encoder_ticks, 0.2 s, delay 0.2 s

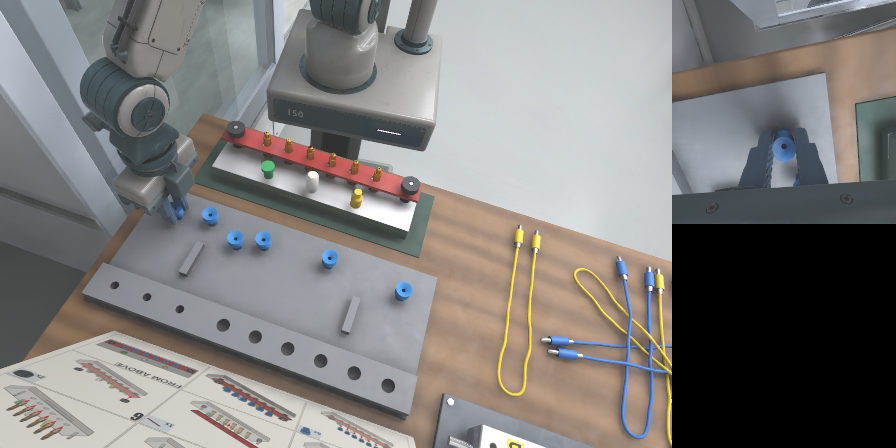R joints 16 28 -9 111 6 42 76, 493 -182 21, 0 1 -100, -97 24 0, 19. Torso joints 474. Camera 812 80 588, -53 -2 -85, -18 98 9
2231,2361,1951,3307,2121,2530,2908,19,474

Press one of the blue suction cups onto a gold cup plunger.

2230,2354,1951,3306,2119,2538,2905,9,474
